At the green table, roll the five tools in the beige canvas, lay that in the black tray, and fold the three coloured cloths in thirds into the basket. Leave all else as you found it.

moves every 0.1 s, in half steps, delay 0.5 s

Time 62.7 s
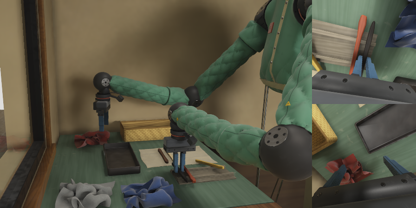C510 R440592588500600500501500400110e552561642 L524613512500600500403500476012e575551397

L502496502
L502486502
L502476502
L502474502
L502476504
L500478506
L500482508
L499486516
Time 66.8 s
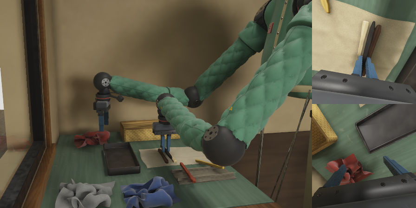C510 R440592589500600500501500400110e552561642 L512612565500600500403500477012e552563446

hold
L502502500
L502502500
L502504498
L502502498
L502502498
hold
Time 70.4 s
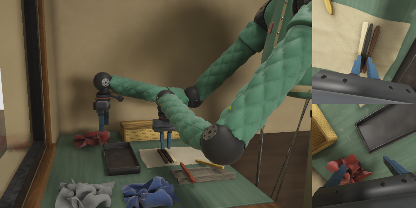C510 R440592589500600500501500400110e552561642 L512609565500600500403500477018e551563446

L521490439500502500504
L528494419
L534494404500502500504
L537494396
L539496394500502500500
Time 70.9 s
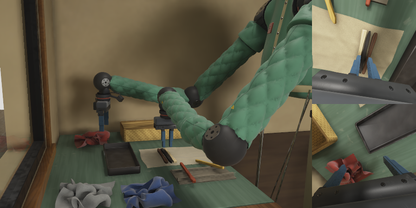C510 R440592589500600500501500400110e552561642 L515604558500600500403500477021e552561439

L536498402
L530498415500502500500
L525502429
L521506439
L518512447
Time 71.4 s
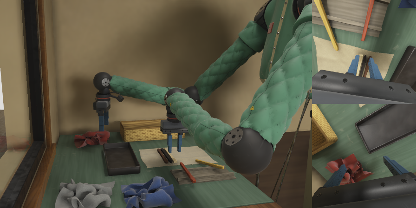C510 R440592589500600500501500400110e552561642 L523603534500600500402500478028e563557415

L518516451500502500500
L514518463
L509518474
L505518488
L504516498
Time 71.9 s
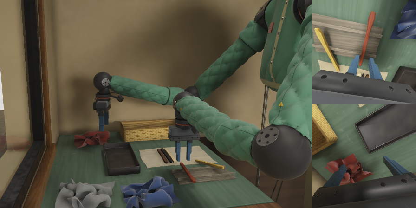C510 R440592589500600500501500400110e552561642 L529605515500600500402500479028e574551398

L502516502
L502514502
L502512500
L502508500
hold
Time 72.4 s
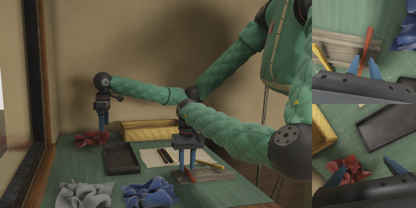C510 R440592588500600500501500400110e552561642 L531610509500600500402500480028e579550393

hold
L500498502500500500496
hold
L502498502500500500496
L502496502500500500496
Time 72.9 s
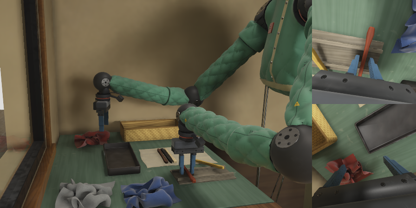C510 R440592588500600500501500400110e552561642 L531614509500600500402500480028e579550393

hold
L502498500498500500496
L502498500498500500496
hold
L502498502500500500496
L502498502
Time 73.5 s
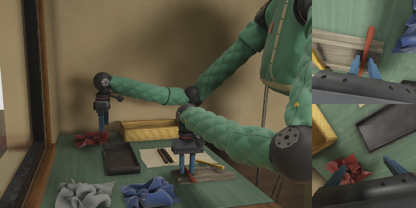C510 R440592588500600500501500400110e552561642 L531613509500600500402500480020e579550393

L502498502500500500496
hold
L502498500500500500496
hold
hold
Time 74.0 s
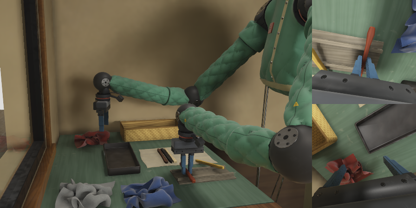C510 R440592588500600500501500400110e552561642 L531613509500600500402500480013e579551394

L502498502
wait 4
L502498504
hold
hold
hold
L502488502
L502476502
L500470502
L500472504
L500476506
L498480508
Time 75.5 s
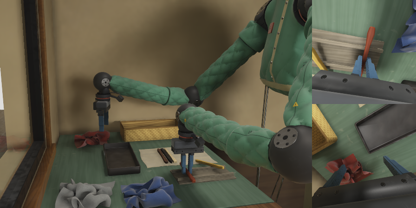C510 R440592588500600500501500400110e552561642 L531613510500600500402500480013e579551394

L495484516
L491486528e471504525
L484488547
L477488563500498500500
L473488577
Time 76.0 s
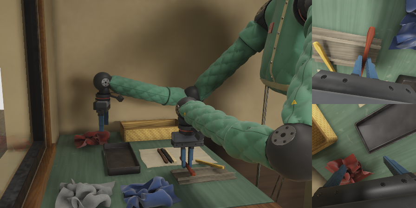C510 R440592588500600500501500400110e552561642 L531607511500600500402500480013e577550394

L472490579500498502500
L474492579
L475494575
L473496571500498500500
L473500569
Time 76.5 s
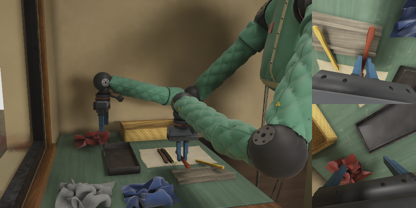C510 R440592588500600500501500400110e552561642 L526604523501600500402501479013e568554406

L475504569
L475508571
L477508567502498502500
L477508561
L482510545
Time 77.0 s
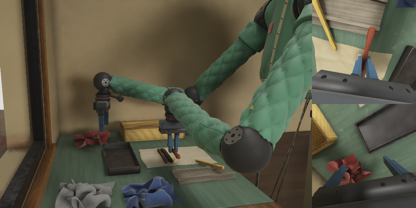C510 R440592589500600500501500400110e552561642 L518604543500600500402500478013e558559424

L489510531
L495510516
L498508508
L500510502
L500512500
